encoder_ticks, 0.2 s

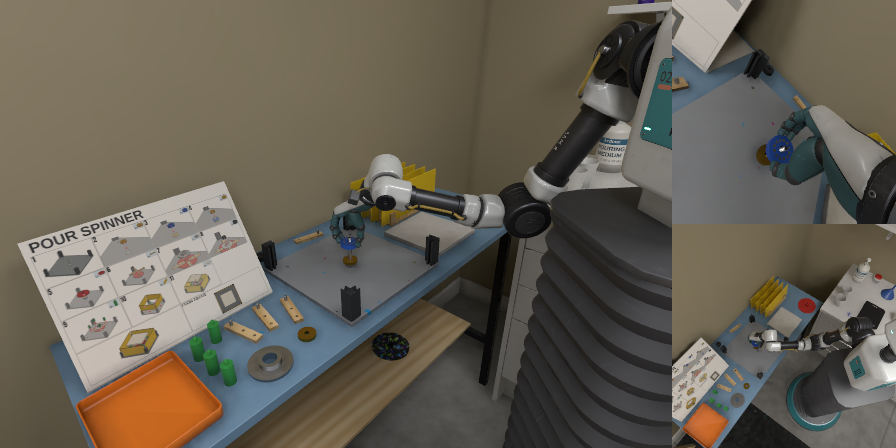R joints 15 13 91 -10 -76 37, 506 -370 89, -1 0 -100, 79 -61 0, 40, tips 14 20 124, 24 74 125, 6 75 125, -10 43 56, -22 42 50. Torso joints 442. Base. Camera 502 528 573, 4 -90 -44, -100 -1 -5
2215,2191,3086,1937,1180,2471,40,14,20,124,24,74,125,6,75,125,-10,43,56,-22,42,50,442,0,0,2048

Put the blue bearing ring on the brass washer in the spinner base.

2203,2182,3040,1924,1237,2486,25,16,37,121,22,66,124,6,66,123,-10,43,56,-21,42,50,442,0,0,2048
